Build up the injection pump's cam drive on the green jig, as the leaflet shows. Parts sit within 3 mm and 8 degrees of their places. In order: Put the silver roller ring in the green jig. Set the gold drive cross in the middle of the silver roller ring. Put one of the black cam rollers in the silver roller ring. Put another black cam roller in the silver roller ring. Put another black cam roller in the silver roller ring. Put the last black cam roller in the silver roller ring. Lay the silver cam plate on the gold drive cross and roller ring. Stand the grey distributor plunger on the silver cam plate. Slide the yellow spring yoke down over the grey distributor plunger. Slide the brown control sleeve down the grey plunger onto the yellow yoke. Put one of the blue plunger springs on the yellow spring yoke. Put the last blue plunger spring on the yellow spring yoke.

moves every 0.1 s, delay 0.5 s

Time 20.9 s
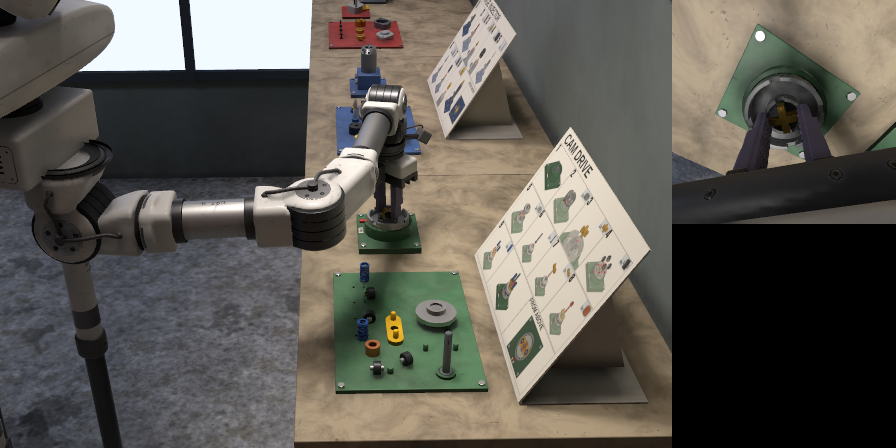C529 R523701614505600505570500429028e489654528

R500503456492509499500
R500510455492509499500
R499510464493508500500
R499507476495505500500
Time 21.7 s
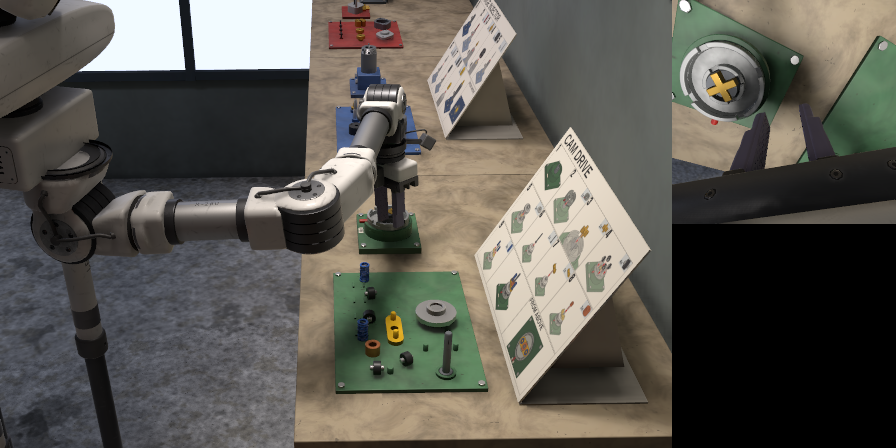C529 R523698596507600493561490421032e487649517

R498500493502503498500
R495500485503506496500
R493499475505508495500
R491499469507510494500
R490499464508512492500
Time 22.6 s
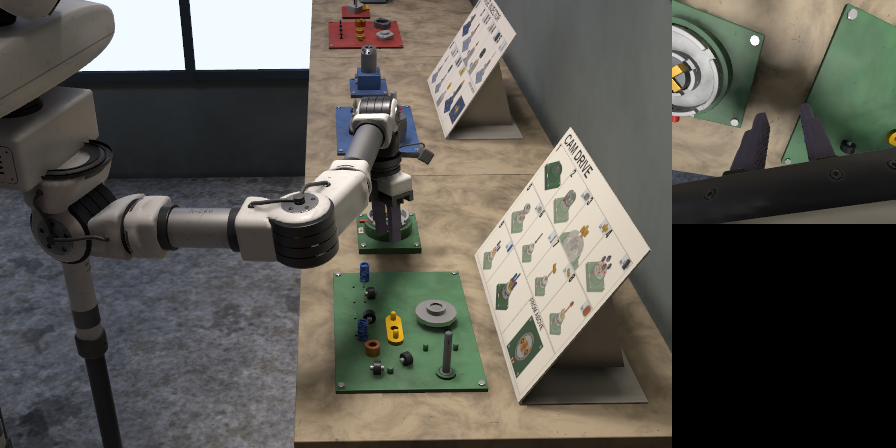C529 R521699585510599492552488415032e484649505

R491503469506510494500
R494508480504507496500
R497512489502504498500
R499509497
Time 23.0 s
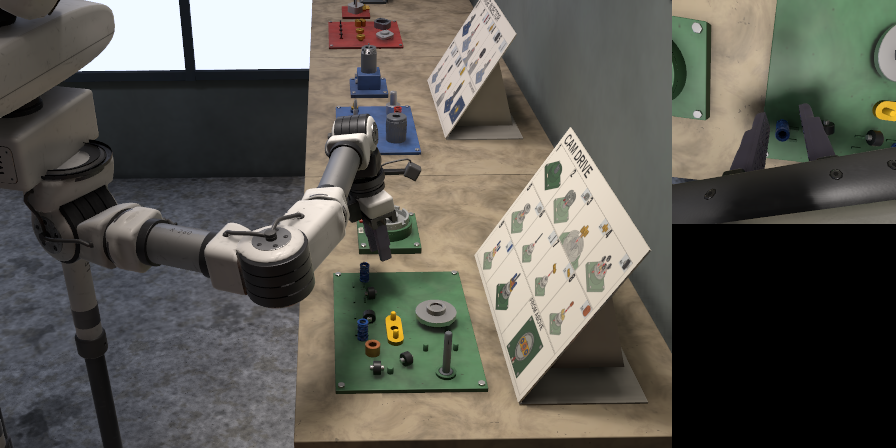C529 R517699570522598501534494406032e475652484

hold
hold
R501508500
R501516501
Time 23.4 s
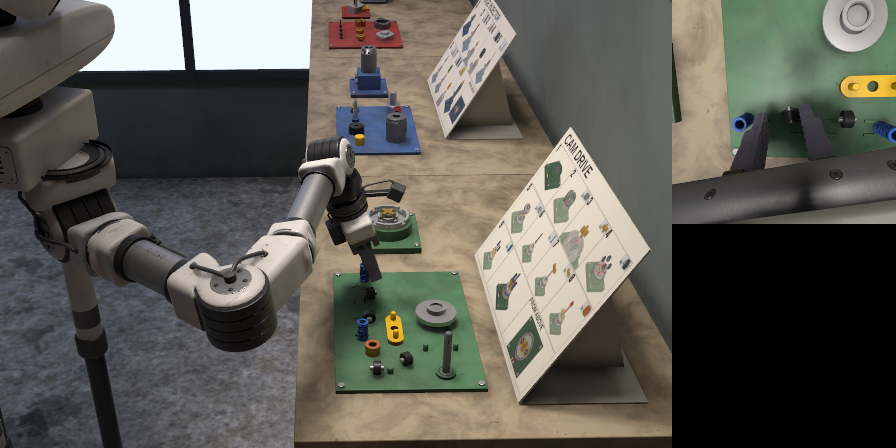C529 R513700557531595506520500402032e464657469

R501518501
R500515501
R500509500
hold
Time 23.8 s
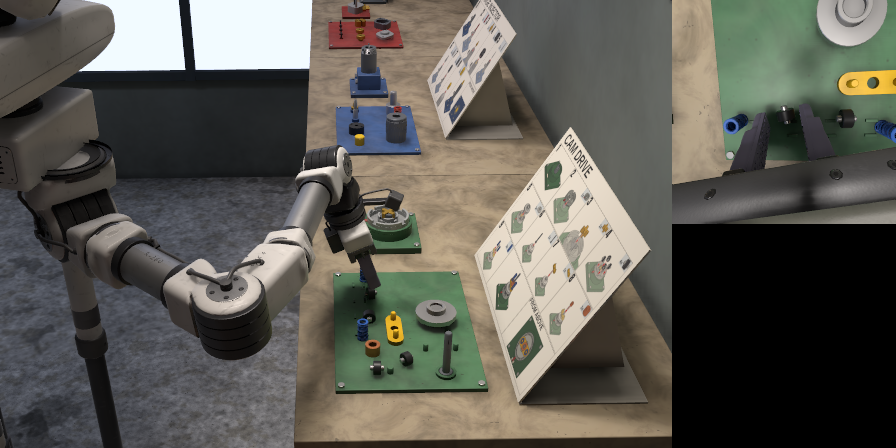C529 R513703556532595506519500402032e463658468

hold
R500500500500499500483
hold
R500500500500500500500
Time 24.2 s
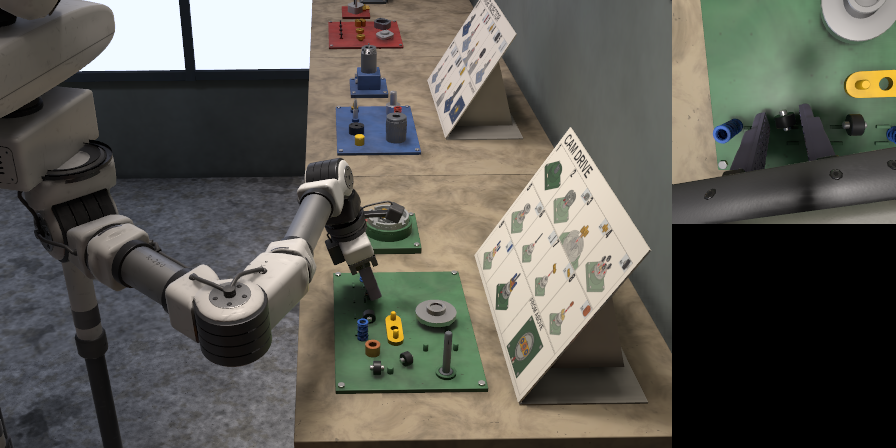C529 R513709557532595506519500402032e463661468

hold
hold
hold
R500498500
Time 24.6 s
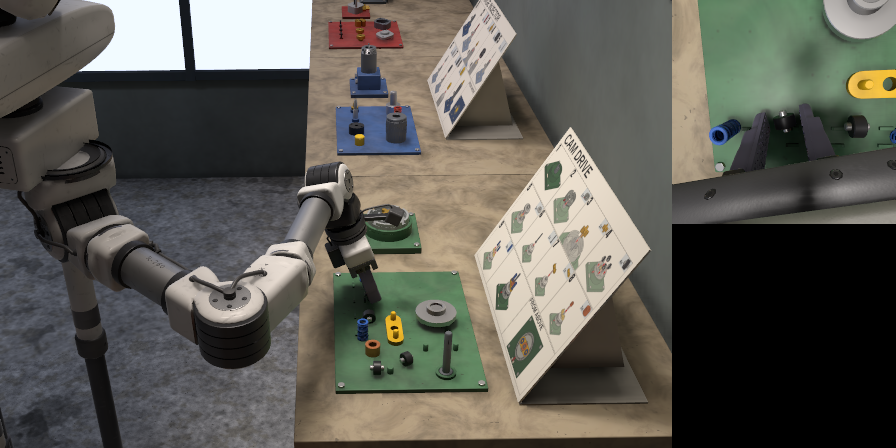C529 R513710556532595506520500402032e463662468

R500490502500499500493
R501480506500498500504
R504472517500494500500
R508469530500490500500
R510473541500487500500
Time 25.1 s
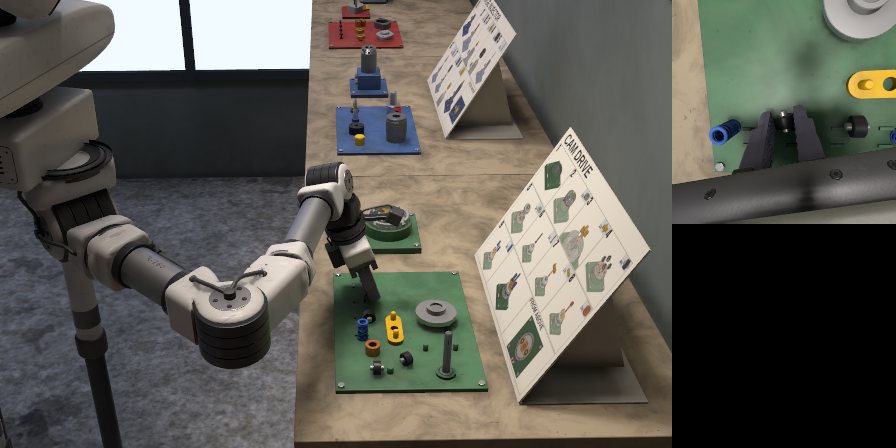C529 R513710557532595506519500402021e463662468

R511481547500487500500
R512490550500486499500
R512496552500486499500
R512499552500487500500e521504541
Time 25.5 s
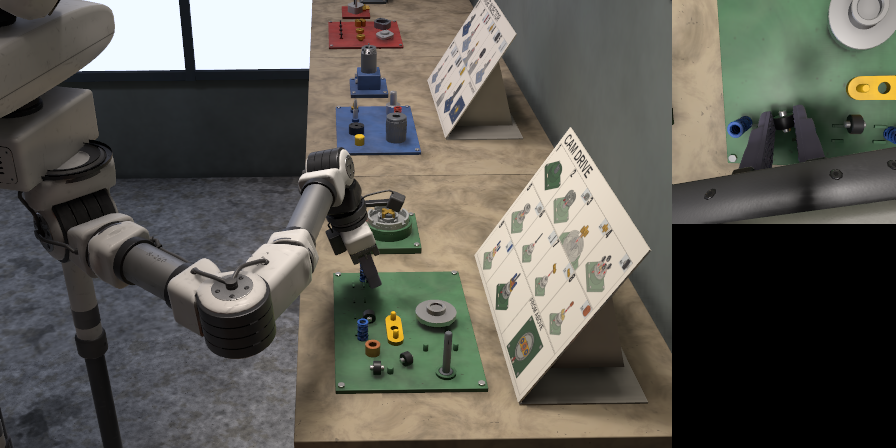C529 R514703560531595508523500403021e465658471

R512500552501487500500e519504544
R512500552501487500500
R512500551500486499500
R512501549500487499500
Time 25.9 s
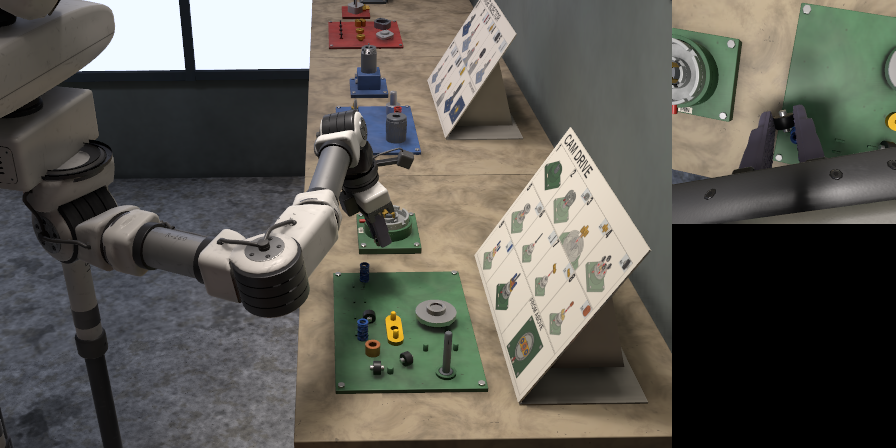C529 R519694579529595513541500409021e476652485

R511502544501489499500
R508507530501493499500
R504512515501496500500
R502510504
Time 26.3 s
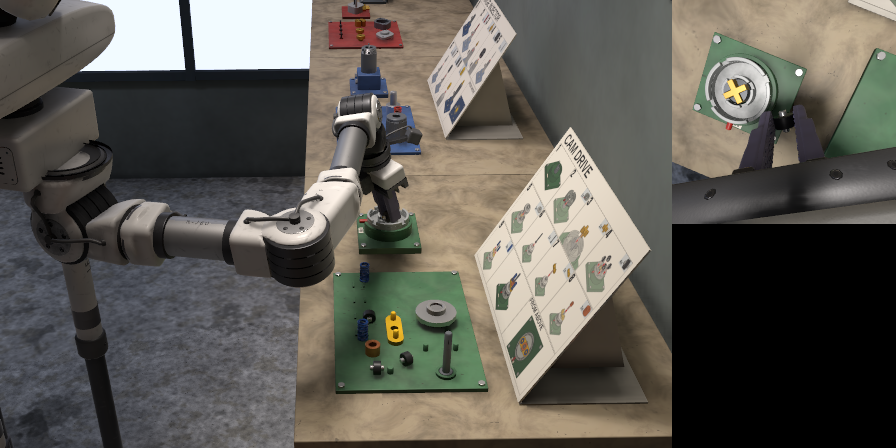C529 R524694601526595519558500419021e484653504

hold
hold
hold
hold
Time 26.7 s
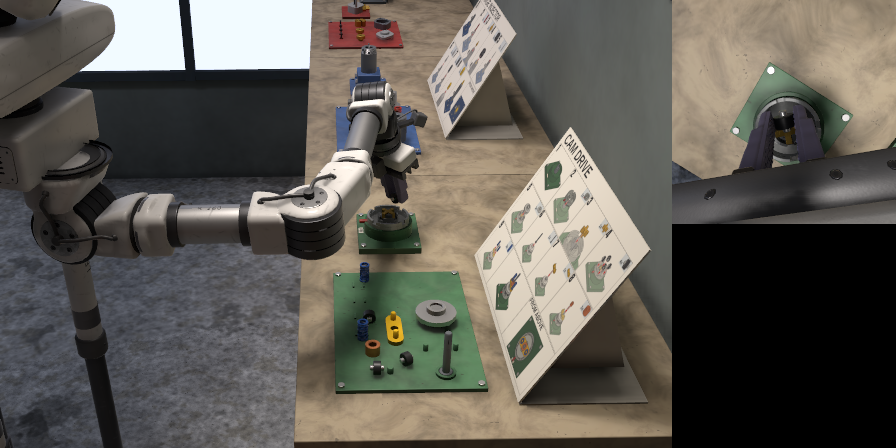C529 R528695619523595523571500429021e488653520

R500501500
R500503501
R500505501
R500506500
R500506500
R500506500
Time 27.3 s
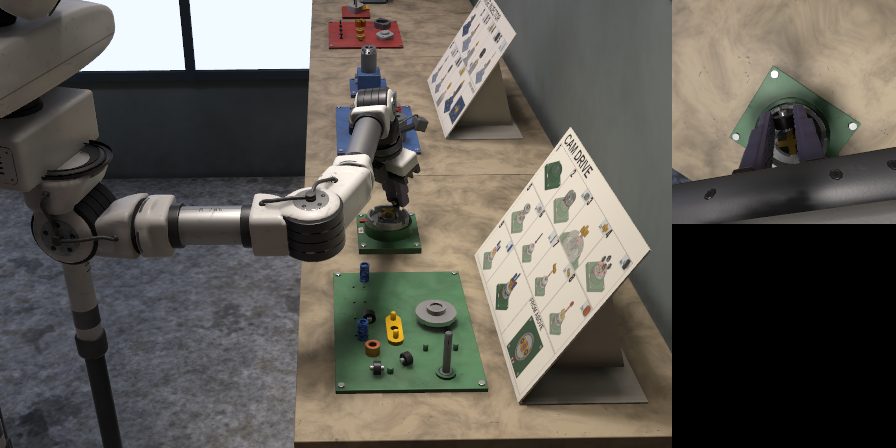C529 R529698620522595524572500430021e488654521

hold
hold
hold
R500500500500500500510
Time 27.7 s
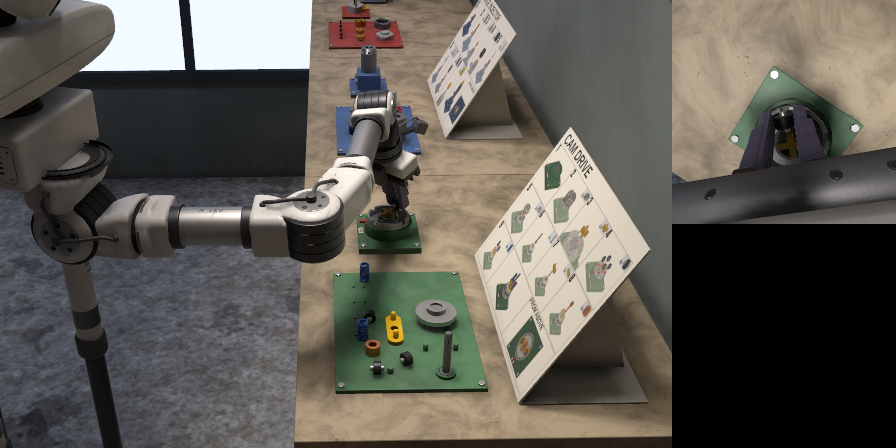C529 R529700620522595524572500430021e488655521

R500500500500500500504
hold
hold
hold
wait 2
